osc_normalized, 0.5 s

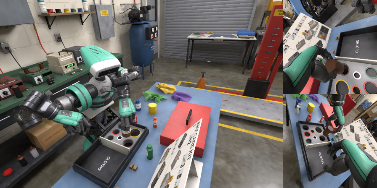R 459 -433 205, 0 0 -100, 64 77 0, 36, tips 15 22 124, 23 72 125, 6 72 125, -10 40 66, -22 39 59. L 568 -246 156, 0 0 -100, -71 71 0, 41, tips 15 -18 124, 23 -74 125, 6 -74 125, -10 -43 56, -22 -42 51. Base. Camera 987 -666 663, -51 70 -49, 82 57 -5

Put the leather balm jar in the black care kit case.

[0.002, -0.002, -0.002, 0.000, 0.000, 0.000, 0.25, 0.000, 0.000, 0.000, 0.000, 0.000, 0.000, 0.000, 0.000, 0.000, 0.000, 0.000, 0.000, 0.000, 0.000, 0.000, 0.008, -0.020, -0.257, 0.007, 0.004, -0.014, 0.46, 0.000, 0.000, 0.000, 0.000, 0.000, 0.000, 0.000, 0.000, 0.000, 0.000, 0.000, 0.000, 0.000, 0.000, 0.000, 0.000, 0.000, 0.000]
